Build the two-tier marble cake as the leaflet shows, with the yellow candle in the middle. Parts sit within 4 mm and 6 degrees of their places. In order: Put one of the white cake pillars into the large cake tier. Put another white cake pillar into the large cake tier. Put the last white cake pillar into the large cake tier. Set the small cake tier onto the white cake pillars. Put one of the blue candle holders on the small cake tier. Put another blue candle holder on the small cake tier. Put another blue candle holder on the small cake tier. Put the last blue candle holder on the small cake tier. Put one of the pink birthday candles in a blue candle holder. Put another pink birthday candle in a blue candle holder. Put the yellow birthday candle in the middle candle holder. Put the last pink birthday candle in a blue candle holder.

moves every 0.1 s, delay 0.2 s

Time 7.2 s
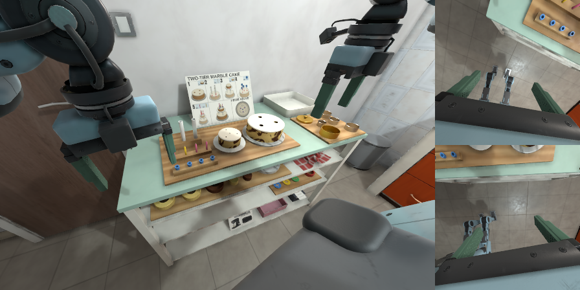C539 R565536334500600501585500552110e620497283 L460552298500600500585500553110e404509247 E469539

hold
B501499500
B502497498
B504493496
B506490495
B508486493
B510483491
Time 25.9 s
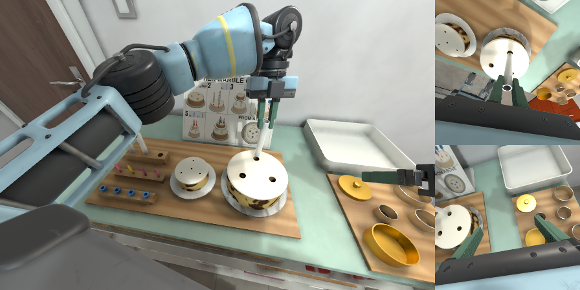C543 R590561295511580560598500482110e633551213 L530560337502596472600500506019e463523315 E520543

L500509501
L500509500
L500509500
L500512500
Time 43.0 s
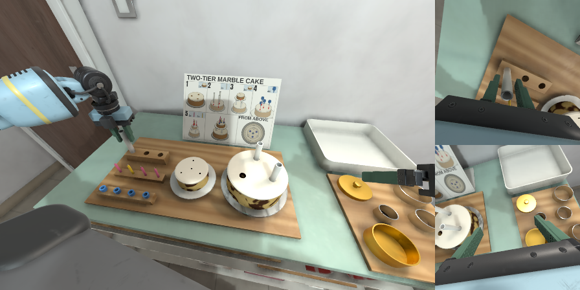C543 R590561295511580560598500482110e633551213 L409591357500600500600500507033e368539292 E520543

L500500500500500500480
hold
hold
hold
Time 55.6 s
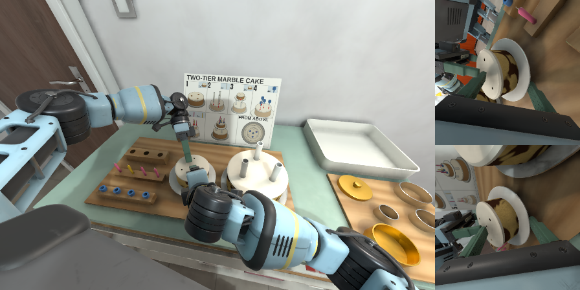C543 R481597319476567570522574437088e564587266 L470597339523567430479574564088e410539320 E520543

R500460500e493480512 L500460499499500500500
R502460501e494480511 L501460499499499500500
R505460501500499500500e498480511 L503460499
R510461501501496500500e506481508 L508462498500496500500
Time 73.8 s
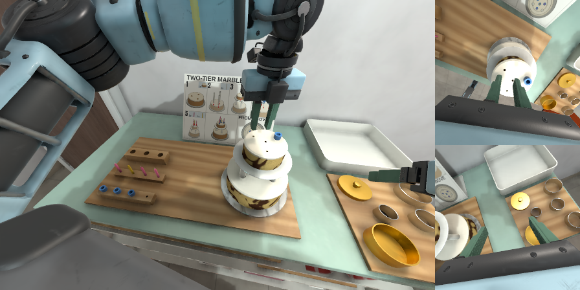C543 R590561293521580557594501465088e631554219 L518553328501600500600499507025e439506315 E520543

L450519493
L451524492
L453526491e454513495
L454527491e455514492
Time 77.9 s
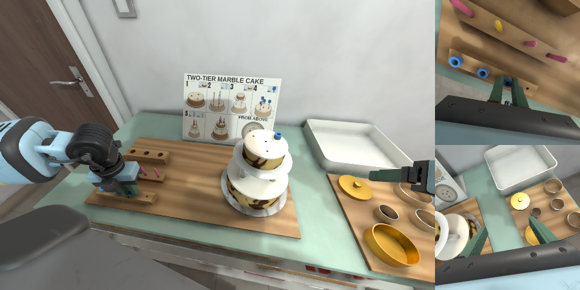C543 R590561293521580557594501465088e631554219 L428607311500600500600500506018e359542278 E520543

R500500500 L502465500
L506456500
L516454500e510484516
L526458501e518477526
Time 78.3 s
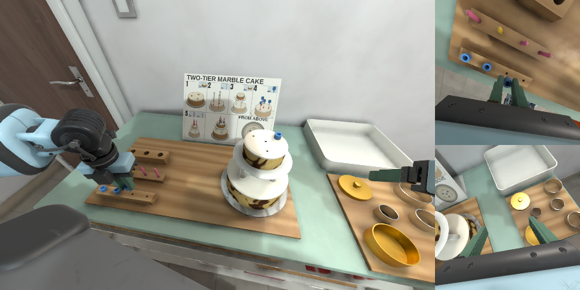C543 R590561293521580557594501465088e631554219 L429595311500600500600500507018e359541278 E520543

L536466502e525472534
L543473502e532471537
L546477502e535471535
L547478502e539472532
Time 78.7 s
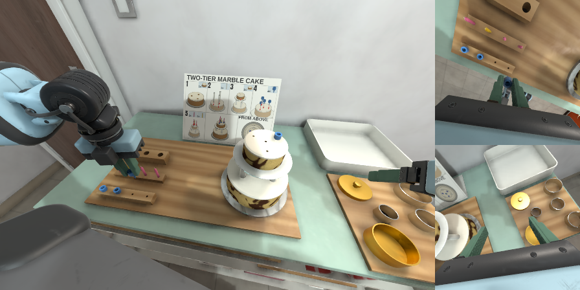C543 R590561293521580557594501465088e631554219 L443577312499600500600501507018e370529292 E520543

L547478502e541473528
L547478502
L547479502
L547479502
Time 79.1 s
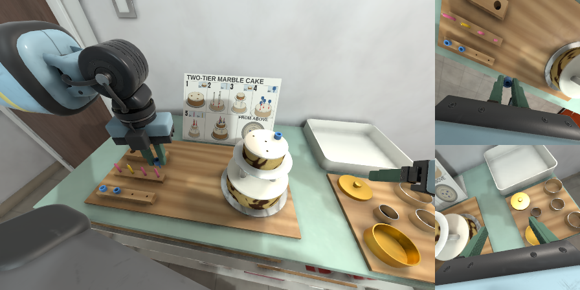C543 R590561293521580557594500465088e631554219 L461569313499600500600501507018e383519303 E520543

L547479502e545478513
L547479501
L547479501
L547481502
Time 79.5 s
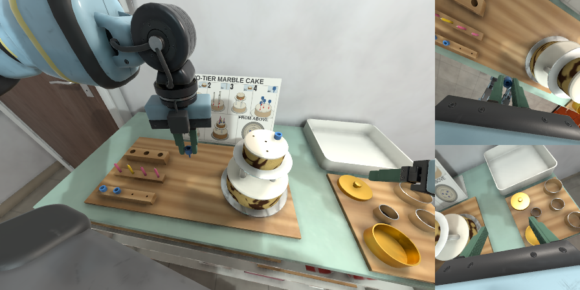C543 R590561293521580557594500465088e631554219 L485558314499600500600501507018e408508312 E520543

L548486503e547489503
L550491502e549490500
L551497502e549495499
L550502502e548499498
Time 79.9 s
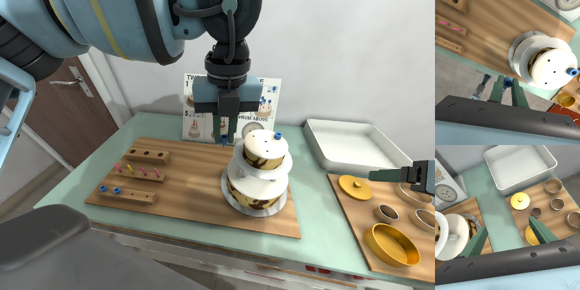C543 R590561293521580557594500465088e631554219 L506552315499600500600501507018e429502313 E520543

L543504502
L533504502
L521502502
L510501501500500499500
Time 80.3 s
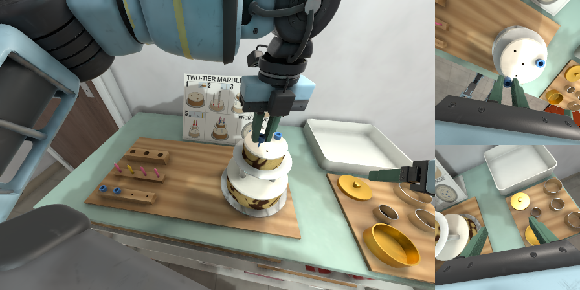C543 R590561293521580557594501465088e631554219 L524553316499600500600501507018e448503312 E520543

L503501500
L501500500
hold
hold
hold
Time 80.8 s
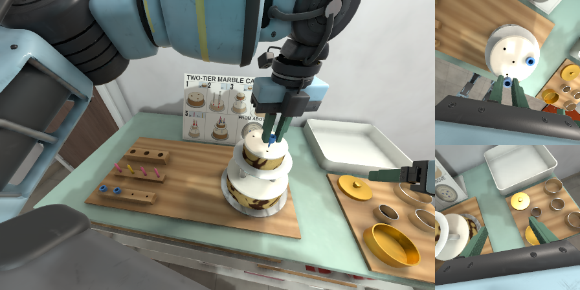C543 R590561293521580557594501465088e631554219 L527553316500600500600500507018e450504312 E520543

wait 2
L500502500
L500504499
L500505499
L500505499
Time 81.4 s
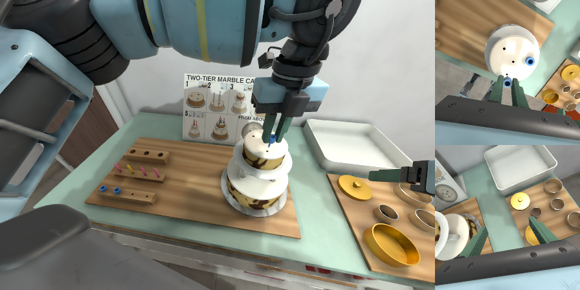C543 R590561293521580557594501465088e631554219 L527554316500600500600500507018e450504312 E520543

L500505500
L500505500
L500506500
L500506500
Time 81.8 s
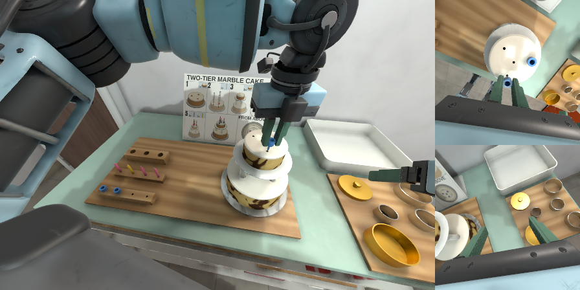C543 R590561293521580557594501465088e631554219 L527556316500600500600500507018e450505313 E520543

L500505500
L500505500
L500506500
L500506500
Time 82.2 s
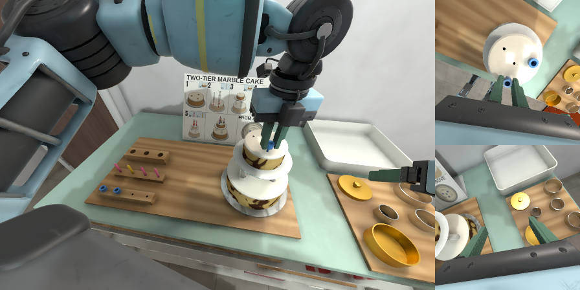C543 R590561293521580557594501465088e631554219 L527558316500600500600500507018e450506313 E520543

L500505500
L500505500
L500504500
hold
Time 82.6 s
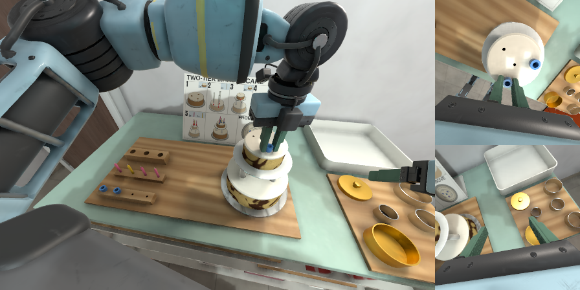C543 R590561293521580557594501465088e631554219 L527560316500600500600500507018e450507314 E520543

hold
hold
L500500500500500500510
L500500500500500500507
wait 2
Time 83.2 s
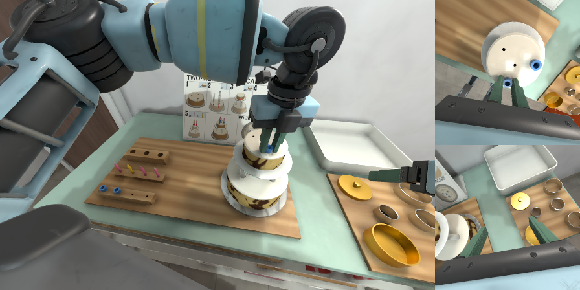C543 R590561293521580557594501465088e631554219 L527561316500600500600500507028e450507314 E520543

L500496500
L500487500
L495482503
L485482509e486490498
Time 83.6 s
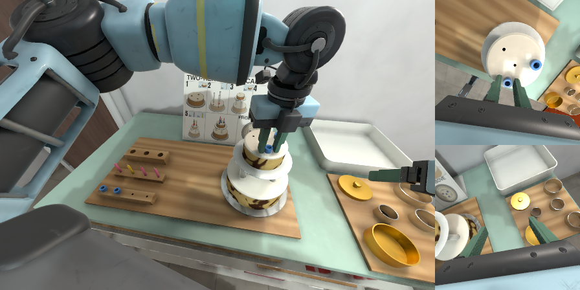C543 R590561293521580557594501465088e631554219 L527561316500600500600500507025e450507314 E520543

L474487516
L463495522
L456503521500500500505
L452509516
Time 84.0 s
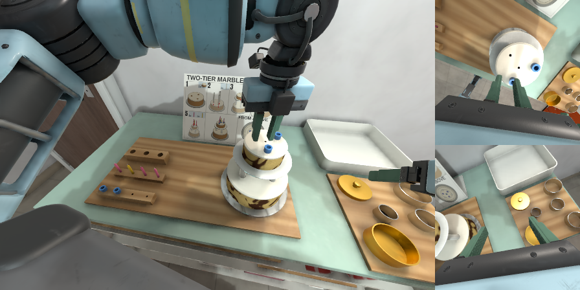C543 R590561293521580557594501465088e631554219 L519553320500600500600500507025e440504314 E520543

L453514508e454507501
L453518501
L454520496
L454523494
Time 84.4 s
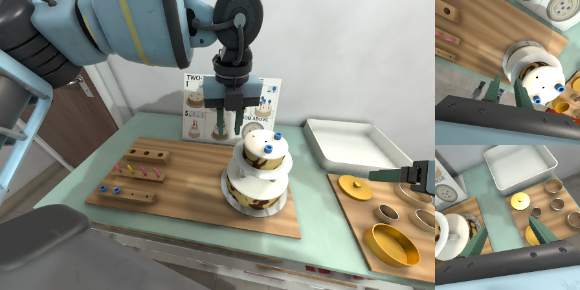C543 R590561293521580557594501465088e631554219 L501557326501600500600499507030e425507315 E520543

L455523493
L455522493e457513488
L455522493
L455523493
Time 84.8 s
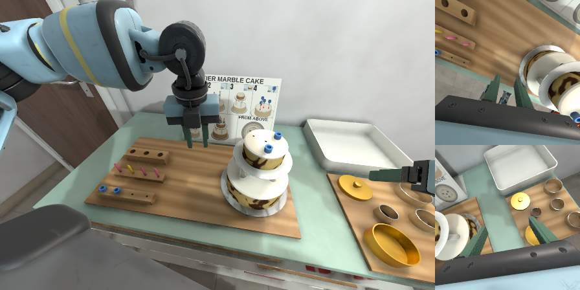C543 R590561293521580557594501465088e631554219 L479567323501600500600499507030e400515311 E520543

L455523493
L454523493500500501500
L454522493
L455522493e461522469
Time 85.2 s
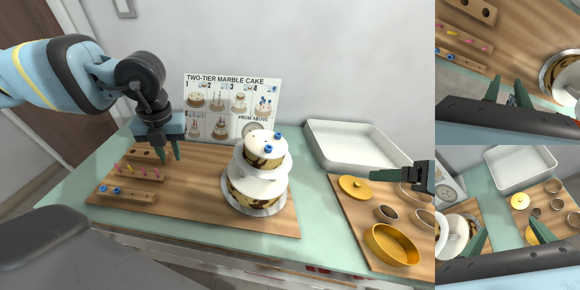C543 R590561293521580557594501465088e631554219 L462576320501600500600499507030e386522305 E520543

L455523493e463520465
L455523494
L455522494
L454522493
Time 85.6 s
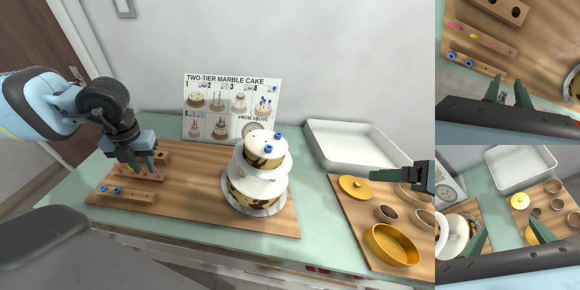C543 R590561293521580557594501465088e631554219 L442586317500600500600500507030e369531292 E520543

L458521493
L466517495
L477511497
L487506498
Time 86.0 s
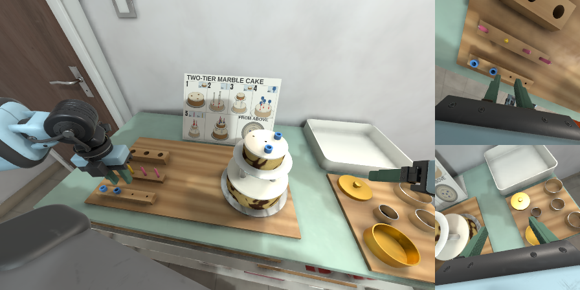C543 R590561293521580557594501465088e632554219 L421597314500600500600500507030e355543270 E520543

L494503499
hold
hold
hold
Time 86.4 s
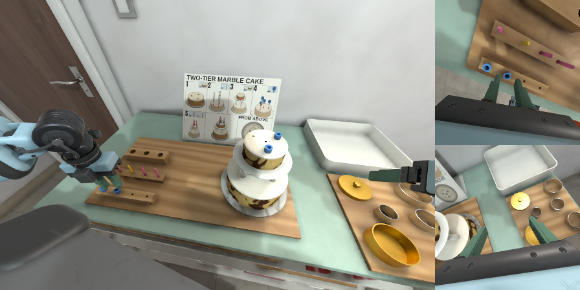C543 R590561293521580557594501465088e631554219 L415599313500600500600500506030e354545266 E520543

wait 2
L501506500
L501512501
L500515501
L500515500
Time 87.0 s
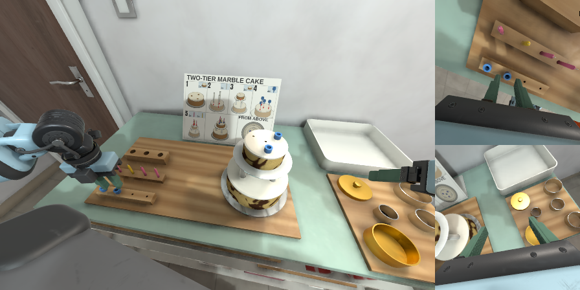C543 R590561293521580557594501465088e631554219 L416600313500600500600500507030e354545267 E520543

L500512500
L500507500
L500503500
hold
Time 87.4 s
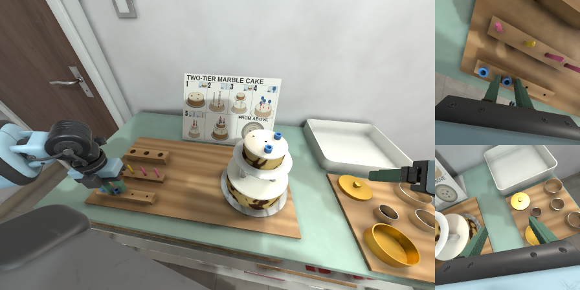C543 R590561293521580557594501465088e631554219 L416606313500600500600500507030e354545267 E520543

hold
L500500500500500500483
hold
hold
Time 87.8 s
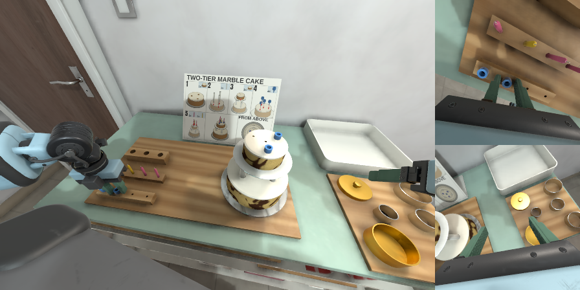C543 R590561293521580557594501465088e631554219 L416607313500600500600500507030e354545267 E520543

hold
hold
L500500500500500500494
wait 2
L500489500
L500477500
L503464500
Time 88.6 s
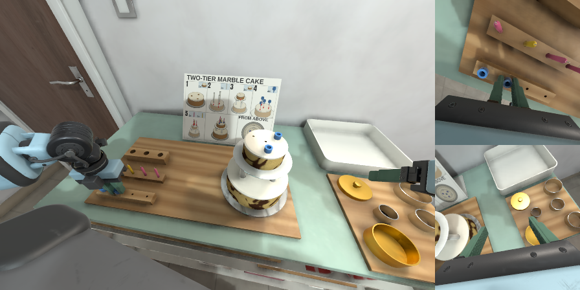C543 R590561293521580557594501465088e631554219 L416607313500600500600500507018e354545267 E520543

L507455500
L517454501
L528459503
L538468504
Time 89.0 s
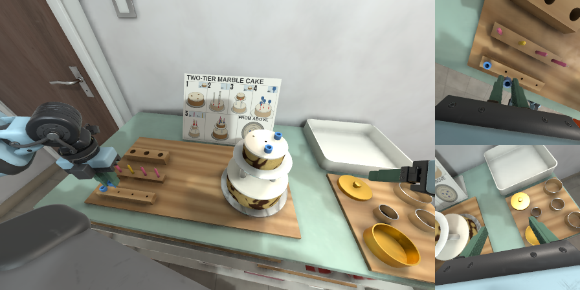C543 R590561293521580557594501465088e631554219 L418590313500600500600500507018e356542271 E520543

L545476505e526471541
L548480505
L549481505
L549482504
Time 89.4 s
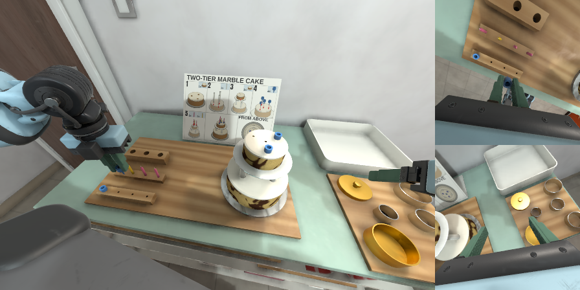C543 R590561293521580557594500465088e631554219 L435577315499600500600501507018e366530289 E520543

L549481505
L548481505e541474527
L548482504e543474523
L548481504e544477520
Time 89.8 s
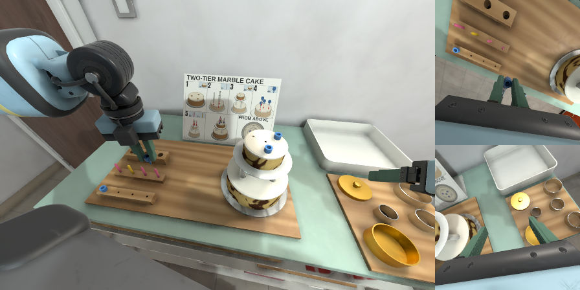C543 R590561293521580557594500465088e631554219 L456569317499600500600501507018e384519303 E520543

L549481505e545479517
L549481505
L548481505
L548482505
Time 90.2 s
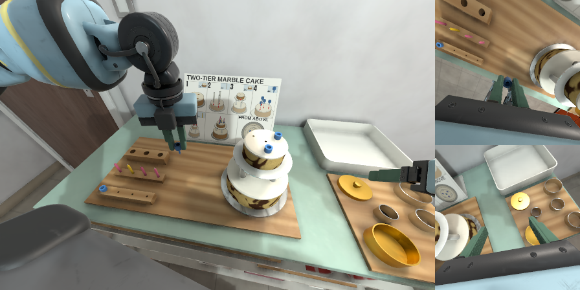C543 R590561293521580557594500465088e631554219 L477560319499600500600501507018e404509311 E520543

L549484505
L550488505e549489503
L551493505e551491500
L552497505e551497499
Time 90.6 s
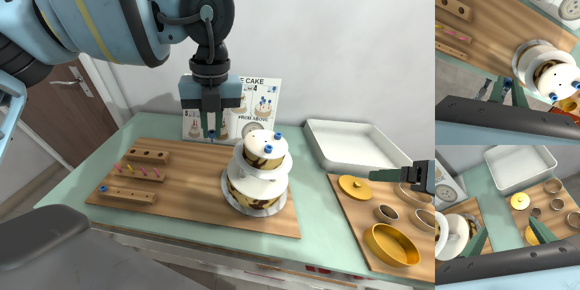C543 R590561293521580557594500465088e631554219 L499553322499600500600501507018e425505314 E520543

L550502505e548503498
L543503505e542503496
L533504504e532505496
L520503503e520503497
